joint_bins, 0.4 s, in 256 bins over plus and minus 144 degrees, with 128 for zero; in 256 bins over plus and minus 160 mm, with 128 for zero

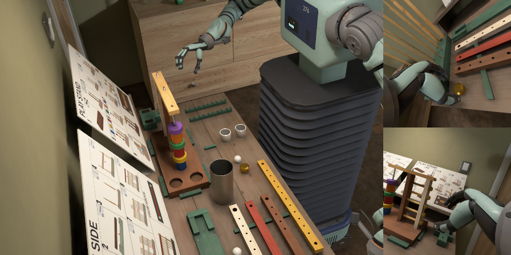R joints 9 60 -31 137 8 -47 102, 418 -163 210, 46 54 -71, 86 -8 50, 46, tips 12 10 105, 18 69 105, 4 68 105. L joints -14 47 32 84 65 -66 21, 303 676 57, 0 0 -100, -84 -54 0, 47, tips 12 -10 104, 18 -69 105, 4 -69 105. Torso joints 307. Base. Camera 691 941 882, -18 -75 -64, -95 30 -9

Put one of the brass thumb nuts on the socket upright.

128 128 128 128 128 128 128 146 128 128 128 128 128 128 128 128 128 128 128 128 127 128 129 127 120 128 124 128 128 132 128 128 132 128 128 128 128 128
